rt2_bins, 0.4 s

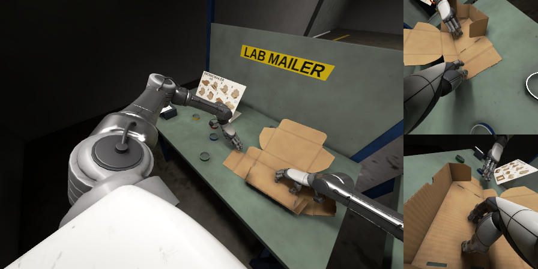R 631 -51 869, 1 0 -100, 18 98 0, 56, tips 13 15 134, 25 87 135, 6 87 135, -11 87 131. L 635 353 905, -1 23 -97, -21 95 23, 39, tips 30 -105 101, 29 -155 104, 4 -166 110, -19 -155 108. Base. Camera 110 57 1566, 51 48 -72, 69 -73 0

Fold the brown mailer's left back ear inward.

0 128 128 128 128 128 128 125 128 128 127 128 128 128 128 128 128 128 128 128 179 112 118 132 114 132 158 128 128 128 128 128 128 128 128 128 128 128 128 128 128 128
